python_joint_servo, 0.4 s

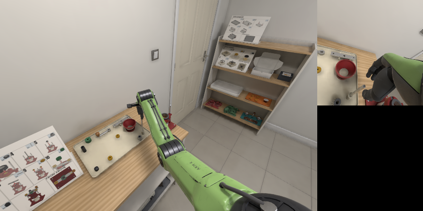R joints 49 6 64 -76 7, 720 -224 1042, 0 0 -100, 99 -17 0, 32, tips 15 23 124, 23 70 126, 6 71 126, -10 40 66. Torso joints 812. Base. Camera 127 -40 1581, 71 -36 -61, -46 -89 0
arm.servo_j([0.849, 0.105, 1.120, -1.332, 0.116])
arm.gripper.move(0.032)
arm.move_thumb(0.015, 0.023, 0.124)
arm.move_index(0.023, 0.070, 0.126)
arm.move_middle(0.006, 0.071, 0.126)
arm.move_ring(-0.010, 0.040, 0.066)
torso.move(0.812)
base.move(0.000, 0.000, 0.000)

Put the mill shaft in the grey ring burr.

arm.servo_j([0.842, 0.104, 1.113, -1.319, 0.117])
arm.gripper.move(0.024)
arm.move_thumb(0.015, 0.025, 0.123)
arm.move_index(0.023, 0.068, 0.125)
arm.move_middle(0.006, 0.068, 0.124)
arm.move_ring(-0.010, 0.040, 0.067)
